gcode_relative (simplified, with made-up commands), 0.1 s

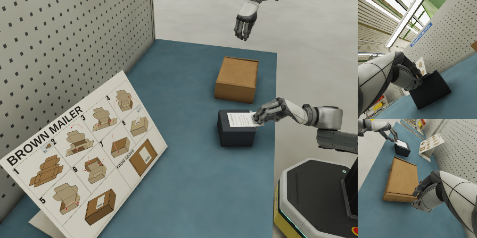R 606 -154 1023, 0 -1 -100, 42 91 -1, 11, tips 16 37 134, 25 64 135, 6 64 135, -11 65 131. L 498 315 929, 82 25 -52, -50 -15 -85, 0, tips 18 -46 133, 25 -60 135, 6 -61 136, -12 -58 131. Base. Camera 556 1108 1540, 22 -74 -63, -96 -28 0

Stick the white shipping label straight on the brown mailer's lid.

T1 G91 G1 X0.3 Y0.0 Z-0.2 A0.0 B0.0 C0.0 S11.0
T2 G91 G1 X-2.6 Y-0.7 Z7.8
